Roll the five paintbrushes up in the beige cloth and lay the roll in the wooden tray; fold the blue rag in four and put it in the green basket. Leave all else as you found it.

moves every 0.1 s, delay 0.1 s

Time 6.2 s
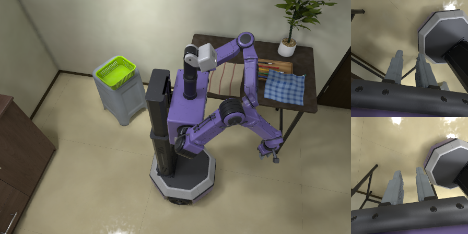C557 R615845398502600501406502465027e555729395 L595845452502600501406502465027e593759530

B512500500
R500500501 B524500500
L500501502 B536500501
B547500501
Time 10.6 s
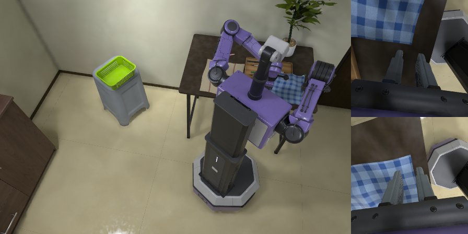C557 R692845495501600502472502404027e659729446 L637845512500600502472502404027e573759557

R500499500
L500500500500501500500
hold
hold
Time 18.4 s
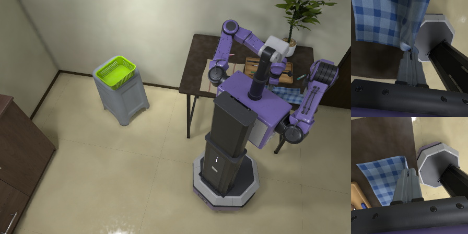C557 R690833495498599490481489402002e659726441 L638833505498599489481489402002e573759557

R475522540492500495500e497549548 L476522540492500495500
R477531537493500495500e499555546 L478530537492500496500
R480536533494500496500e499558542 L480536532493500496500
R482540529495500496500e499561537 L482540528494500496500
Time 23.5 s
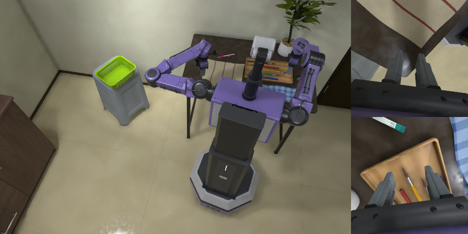C557 R680846559500600500459499409057e668751485 L532830538500600500525500403027e464792498

B495500568
B495500560
R501500500 B496500549
R502500500 L501500501 B497500537
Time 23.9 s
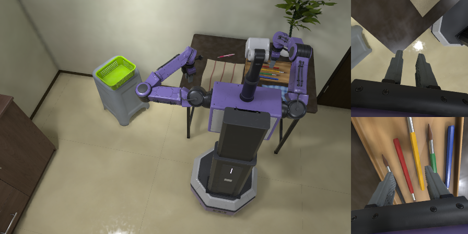C557 R654846573500600500476500403057e656751499 L513830525500600500543500410027e453792472

B499500523
B499500510
R503500499 L502500501
R502500499
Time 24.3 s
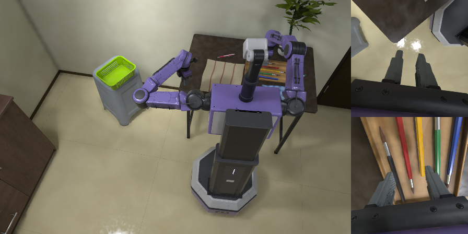C557 R646846577500600500482500402057e650750503 L507830520500600500548500412027e450791461

L501500500
hold
hold
hold
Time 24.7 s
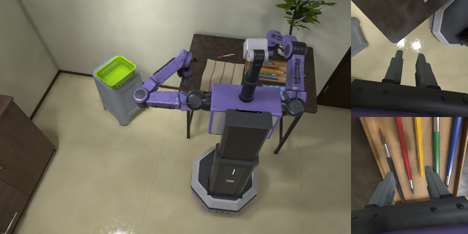C557 R647846576500600500482500402057e651750503 L508830520500600500548500412027e450791462

hold
R500503504
R500507509
R499515515
R499523518
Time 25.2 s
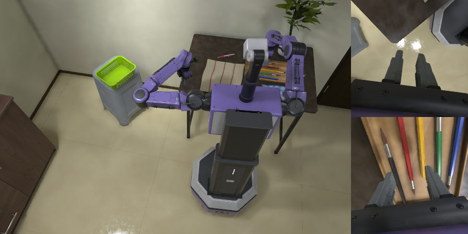C557 R647847578500600500482500402057e651752504 L508830520500600500548500412027e450791462

R499528515
R499528510
R499522504
R500515501
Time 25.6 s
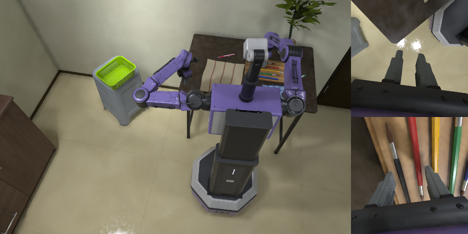C557 R647855582500600499482499402057e650761508 L508830520500600500548500412027e450791462

hold
hold
hold
hold
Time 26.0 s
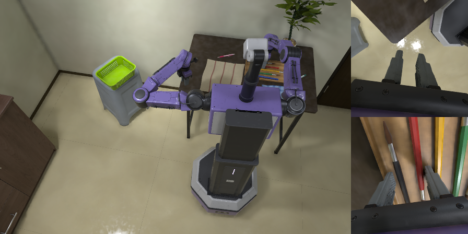C557 R647858582500600500482500402057e650763508 L508830520500600500548500412027e450791462

R500500500501500500462
hold
hold
hold
hold
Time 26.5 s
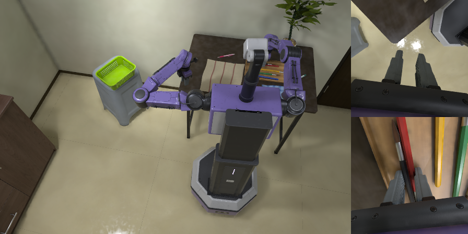C557 R646858582500600500482500402023e650763508 L508830520500600500548500412027e450791462

hold
R500494500500500500506
R498487499
R492474496
R481466491
R464465483
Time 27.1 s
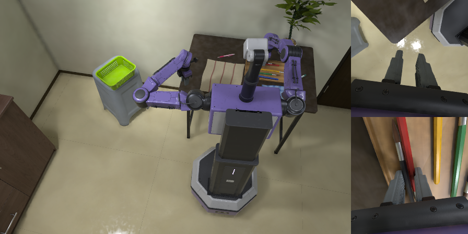C557 R646855582500600501482500402023e650761508 L508830520500600500548500412027e450791462

R448472475
R435485469499501500500
R428495465
R425502464499502500500
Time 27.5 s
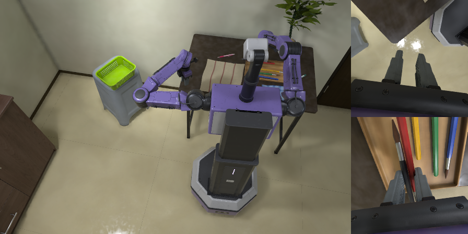C557 R632845576500600501482501402023e643750503 L508830520500600500548500412027e450791462

R425504463e470490489
R425504463e480495493
R424505463500501500500e489501498
R425505464e491506502
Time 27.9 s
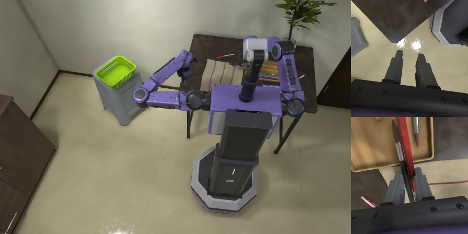C557 R608846566500600500480500402023e632746499 L508830520500600500548500412027e450791462

R427508465500501500500e491513506
R435513469500501501500e490518508
R445520474e489523510
R461526482e491526511
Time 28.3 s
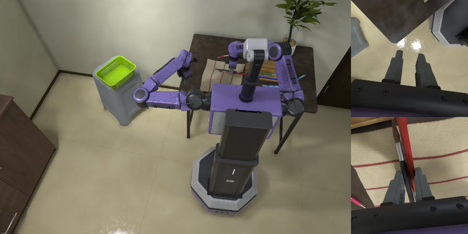C557 R584848555501600500479500402023e629749500 L508830520500600500548500412027e450791462

R475528488e495525511
R487523494e499521510
R494516497e502514507
Re502509505
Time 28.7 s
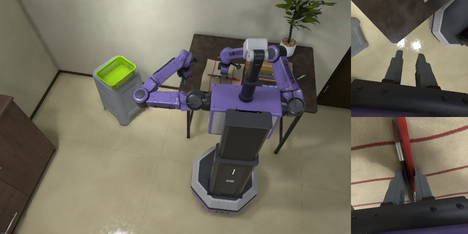C557 R574857551500600500479500402023e627756504 L508830520500600500548500412027e450791462

R500504500500500500514
R501502500500500500506
hold
hold
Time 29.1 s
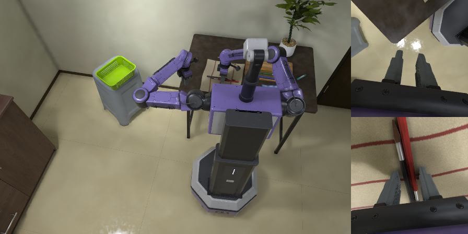C557 R573859550500600500479500402037e627759505 L508830520500600500548500412027e450791462

hold
R500499500
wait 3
R500494500
R503487500
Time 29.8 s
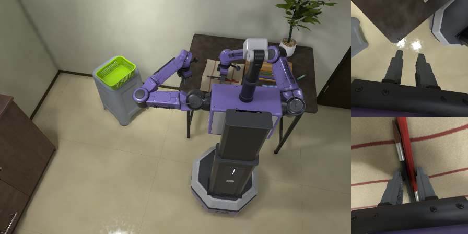C557 R573859550500600500479500402029e628759505 L508830520500600500548500412027e450791462

R513477502
R527473503
R548475507
R566481509500500500525
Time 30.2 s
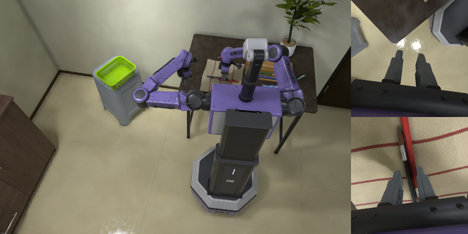C557 R576853551500600500479500402029e631754504 L508830520500600500548500412027e450791462

R579487510
R585490510e561485493
R587491510e562490490
R587491511e561494488
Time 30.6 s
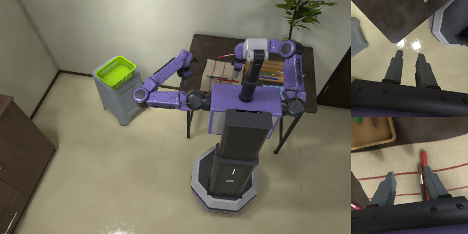C557 R598848553500600501479501402054e647747501 L508830520500600500548500412027e450791462

R586493511e556497486
R583495511e551501486
R575502509e544505488
R565509508e536509491
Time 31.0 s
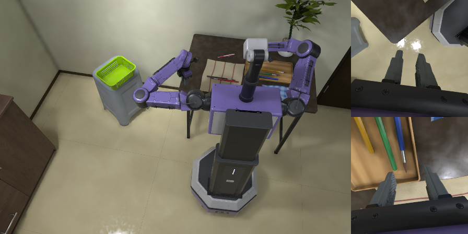C557 R625845556499600501479501402054e666745496 L508830520500600500548500412027e450791462

R548512506e525510495
R533511504
R518507502
hold
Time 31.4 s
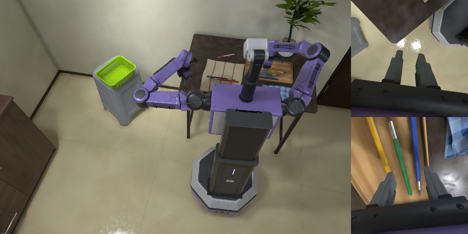C557 R643848557499600500479500402054e675748494 L508830520500600500548500412027e450791462

hold
hold
hold
R500503500500501500494
R499507500
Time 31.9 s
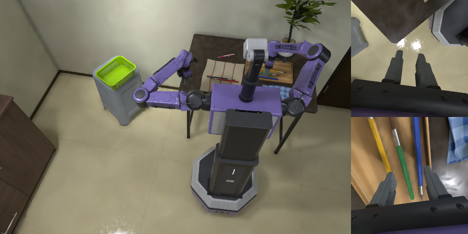C557 R645849558500600500479500402054e676749494 L508830520500600500548500412027e450791462

R499514500
R499519500
R499521500
R499519500
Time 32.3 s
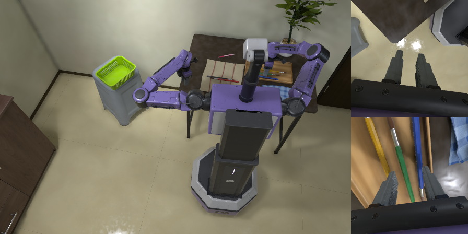C557 R645852558500600500478500402048e676750495 L508830520500600500548500412027e450791462

R500514500
R500509500
R500509500500501500500
hold
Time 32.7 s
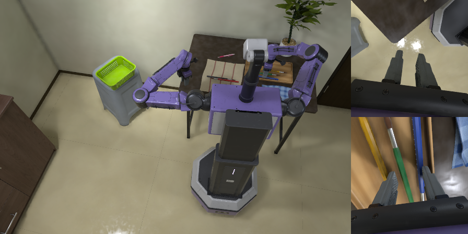C557 R645856557500600500478500402048e675752496 L508830520500600500548500412027e450791462

hold
hold
hold
hold
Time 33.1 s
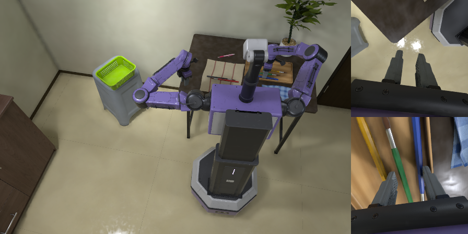C557 R645856557500600499477499403049e674752497 L508830520500600500548500412027e450791462

hold
hold
hold
hold
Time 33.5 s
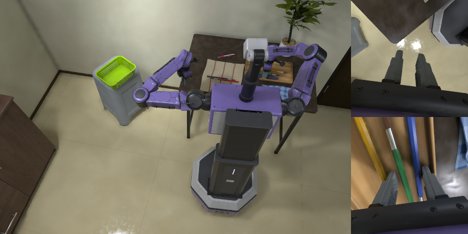C557 R645858558500600499477499403047e674753497 L508830521500600500548500412027e450791462

R500499500500500500471
hold
hold
hold
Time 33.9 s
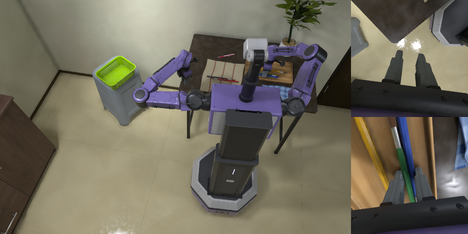C557 R645858558500600500477500403023e674753497 L508830520500600500548500412027e450791462

hold
hold
R500495500500500500506
R499488500
R492475498
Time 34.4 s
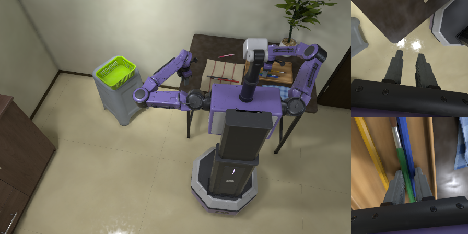C557 R645857558500600500477500403023e674753497 L508830520500600500548500412027e450791462

R482466495
R464465490e487479493
R448472485
R435484481500499500500
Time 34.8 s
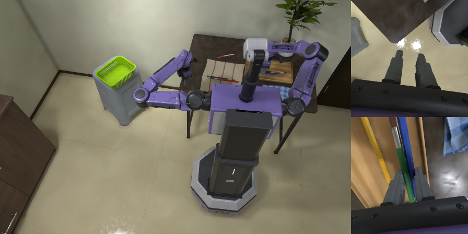C557 R638848556500600500477500403023e673748495 L508830520500600500548500412027e450791462

R427495479
R424501477
R422504476
R422504476e451500507
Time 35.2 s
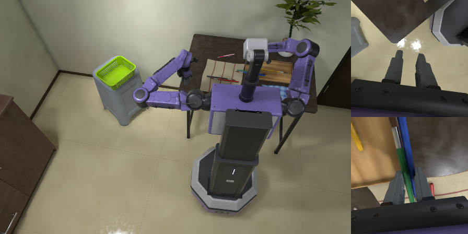C557 R615845550501600500478500402023e661743496 L508830520500600500548500412027e450791462

R422504477e450503506
R423505477e450507505
R425506477
R431511479500499501500
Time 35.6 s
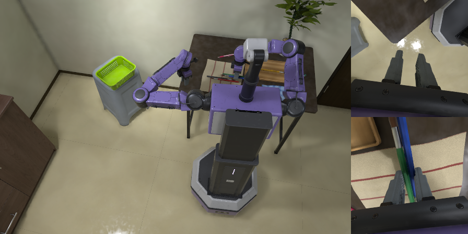C557 R591847544501600500478500402023e645743499 L508830520500600500548500412027e450791462

R440517482
R455524487
R469528493e476524507
R484525500e489523510
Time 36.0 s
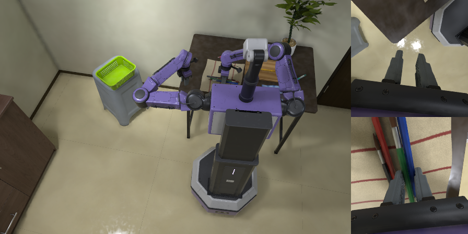C557 R572852539500600500479500402023e629748500 L508830520500600500548500412027e450791462

R493520505e498521510
R499512507e502514508
R501506507
hold
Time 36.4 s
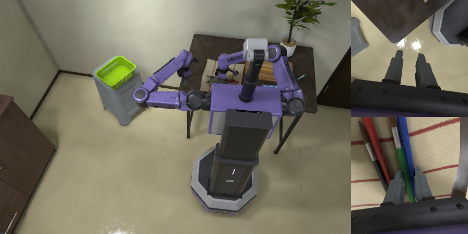C557 R569859540500600500479500402023e627755503 L508830520500600500548500412027e450791462

R501500503500500500515
R501500501500500500507
hold
hold
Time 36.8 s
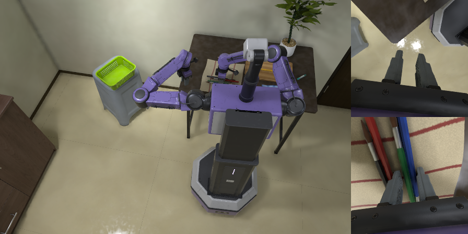C557 R569859541500600500479500402030e627756504 L508830520500600500548500412027e450791462

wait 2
R500494500
R502487500
R511478503
R524474507
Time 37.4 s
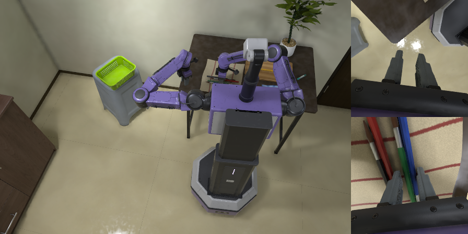C557 R569857541500600500479500402030e628755504 L508830520500600500548500412027e450791462

R544476514
R560483519500500500496
R573489523e554489499
R578492524e556494498
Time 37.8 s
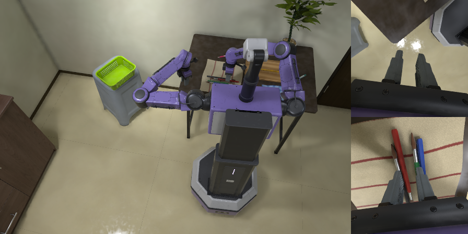C557 R583850545500600500479500402026e637749502 L508830520500600500548500412027e450791462

R580493524e557497496
R580494524e554500494
R580494525e552502492
R580494525e549505491
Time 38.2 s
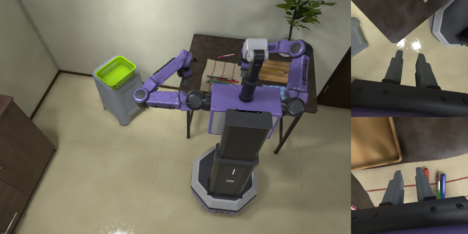C557 R608847552499600500479500402026e655747500 L508830520500600500548500412027e450791462

R580494525500500499500e546507490
R581495525
R579496524
R576498523
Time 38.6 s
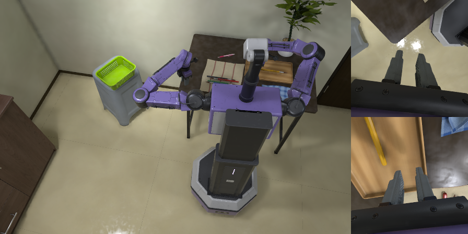C557 R634846559500600500479500402026e670749497 L508830520500600500548500412027e450791462

R568504520
R558510518
R543512513
R530510509
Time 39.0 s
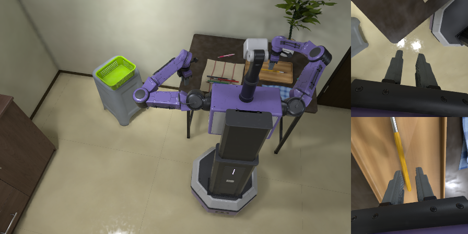C557 R656847565500600500479500402026e680753494 L508830520500600500548500412027e450791462

R516506505
R507503502
R502501501e503504500
hold
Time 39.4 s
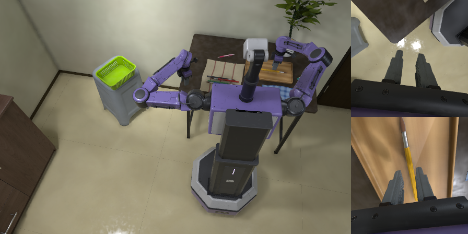C557 R661849567500600500479500402026e682756494 L508830520500600500548500412027e450791462

hold
hold
hold
R500503500500500500495
R500507500
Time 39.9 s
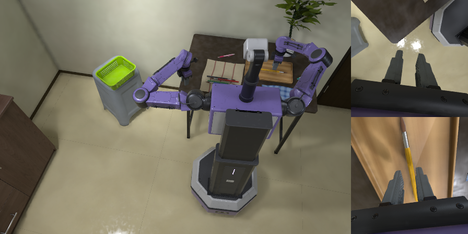C557 R661849567500600500479500402026e683757494 L508830520500600500548500412027e450791462

R500514500
R500519500
R499521500
R499519499
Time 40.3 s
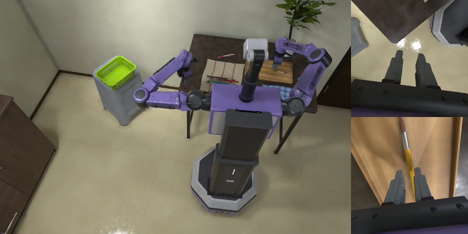C557 R661852567500600500479500402021e682759495 L508830520500600500548500412027e450791462

R500513500
R500509499
hold
R500502500
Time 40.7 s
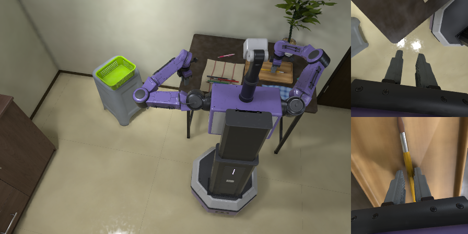C557 R661858567500600500479500402021e682761497 L508830520500600500548500412027e450791462

hold
R500500500500500500479
hold
hold
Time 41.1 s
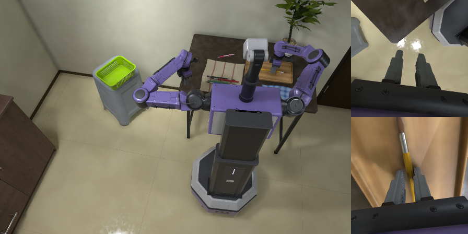C557 R661858567500600500479500402011e682761497 L508830520500600500548500412027e450791462

hold
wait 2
R500493500
R498486499
R491474496
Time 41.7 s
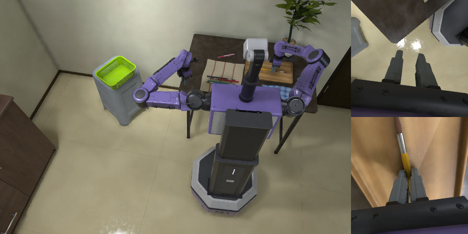C557 R661858567500600500479500402011e682761497 L508830520500600500548500412027e450791462

R480466491
R462466484
R445472477e485474495
R432484471
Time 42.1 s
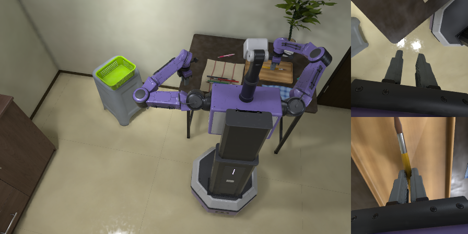C557 R656849565500600501479501402011e681755494 L508830520500600500548500412027e450791462

R424494468
R422501466
R421503465
R421503465e457488507
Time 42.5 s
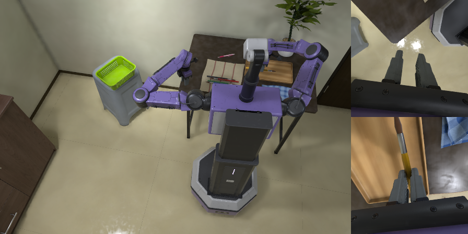C557 R633845556501600500479500402011e672747495 L508830520500600500548500412027e450791462

R420503465e455491507
R420503465e452494506
R421503465e448495505
R421503465e446498503
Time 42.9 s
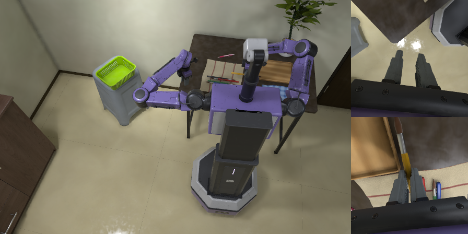C557 R608846546501600500479500402011e657744498 L508830520500600500548500412027e450791462

R422505465
R427509468
R435515472
R449523479
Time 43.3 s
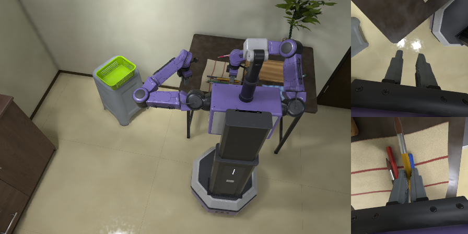C557 R583848536501600500479500402011e640744499 L508830520500600500548500412027e450791462

R464528486
R480527495e482520507
R492521502e494519509
R499513506e503515509
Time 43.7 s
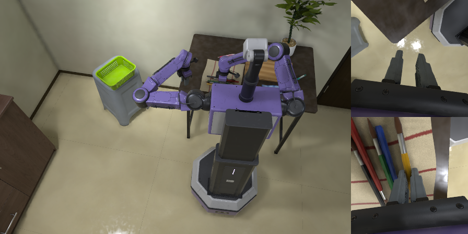C557 R569855531501600500479500402011e627749500 L508830520500600500548500412027e450791462

R501507507e506512508
R501503505
R500501503500500500514
R500501501500500500507
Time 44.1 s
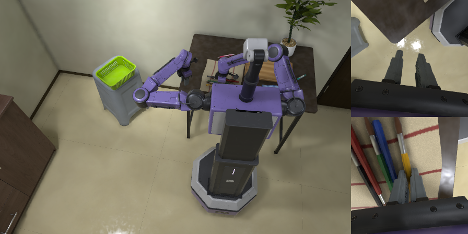C557 R568859533500600500479500402011e628753503 L508830520500600500548500412027e450791462

hold
R501500500
hold
hold
hold
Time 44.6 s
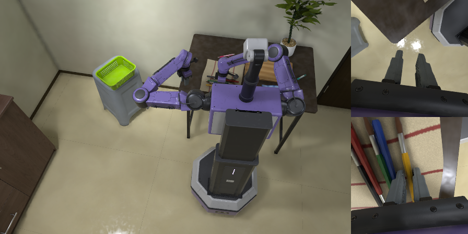C557 R568859533500600500479500402018e628754503 L508830520500600500548500412027e450791462

R500494500 L504503502500504500500
R500488499 L509508504500508500500
R504479497 L518516509501517500500
R509474494 L527523513501525500500
